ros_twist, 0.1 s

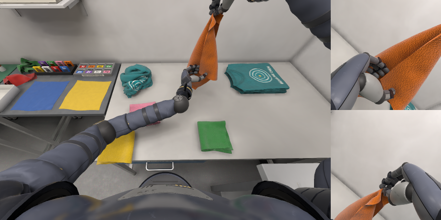R 627 -170 1272, 48 13 -87, 84 23 50, 0, tips 12 48 120, 23 54 125, 3 58 127, -12 49 122, -28 51 109. L 598 -171 1054, 51 -86 -3, -86 -51 0, 39, tips 15 -20 124, 21 -74 125, 4 -74 125, -13 -74 121, -28 -76 109. Base. Head 0 56. Camera 121 0 1428, 56 0 -83, 0 -100 0

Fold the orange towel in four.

right_twist: {linear: {x: 0.000, y: 0.000, z: 0.000}, angular: {x: 0.00, y: 0.00, z: 0.00}}
right_gripper: {position: 0.000}
right_thumb: {thumb_x: 0.000, thumb_y: 0.000, thumb_z: 0.000}
right_index: {index_x: 0.000, index_y: 0.000, index_z: 0.000}
right_middle: {middle_x: 0.000, middle_y: 0.000, middle_z: 0.000}
right_ring: {ring_x: 0.000, ring_y: 0.000, ring_z: 0.000}
right_little: {little_x: 0.000, little_y: 0.000, little_z: 0.000}
left_twist: {linear: {x: -0.001, y: -0.014, z: 0.002}, angular: {x: 0.00, y: 0.00, z: -0.35}}
left_gripper: {position: 0.039}
left_thumb: {thumb_x: 0.000, thumb_y: 0.000, thumb_z: 0.000}
left_index: {index_x: 0.000, index_y: 0.000, index_z: 0.000}
left_middle: {middle_x: 0.000, middle_y: 0.000, middle_z: 0.000}
left_ring: {ring_x: 0.000, ring_y: -0.011, ring_z: 0.000}
left_little: {little_x: 0.000, little_y: -0.021, little_z: 0.000}
cmd_vel: {linear: {x: 0.000, y: 0.000}, angular: {z: 0.00}}
head: {pan: 0.00, tilt: 0.00}
